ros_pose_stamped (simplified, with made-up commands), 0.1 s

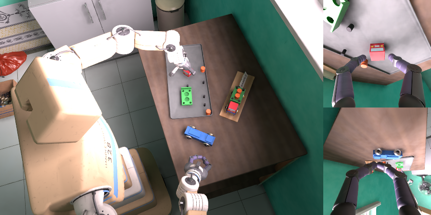R 425 -150 113, 51 48 -71, -68 73 0, 0, tips 0 -8 145, 0 6 146. L 570 318 53, 33 16 -93, -44 90 1, 54, tips 0 35 146, 0 -35 147. Base. Camera 222 -399 1257, 11 42 -90, 93 -37 -6
right_pose: {position: {x: 0.4248, y: -0.1503, z: 0.1126}, orientation: {x: -0.340, y: 0.860, z: 0.142, w: 0.354}}
right_gripper: {position: 0.0000}
right_thumb: {thumb_x: 0.0000, thumb_y: -0.0077, thumb_z: 0.1452}
right_index: {index_x: 0.0000, index_y: 0.0058, index_z: 0.1459}
left_pose: {position: {x: 0.5700, y: 0.3175, z: 0.0533}, orientation: {x: -0.221, y: 0.957, z: 0.044, w: 0.180}}
left_gripper: {position: 0.0536}
left_thumb: {thumb_x: 0.0000, thumb_y: 0.0353, thumb_z: 0.1456}
left_index: {index_x: 0.0000, index_y: -0.0349, index_z: 0.1467}
base: {forward: 0.0000, left: 0.0000, turn_left: 0.000}

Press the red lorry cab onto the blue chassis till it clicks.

right_pose: {position: {x: 0.4247, y: -0.1502, z: 0.1127}, orientation: {x: -0.340, y: 0.859, z: 0.142, w: 0.354}}
right_thumb: {thumb_x: 0.0000, thumb_y: -0.0050, thumb_z: 0.1441}
right_index: {index_x: 0.0000, index_y: 0.0020, index_z: 0.1447}
left_pose: {position: {x: 0.5751, y: 0.3195, z: 0.0340}, orientation: {x: -0.217, y: 0.958, z: 0.044, w: 0.182}}
left_gripper: {position: 0.0446}
left_thumb: {thumb_x: 0.0000, thumb_y: 0.0314, thumb_z: 0.1456}
left_index: {index_x: 0.0000, index_y: -0.0299, index_z: 0.1467}
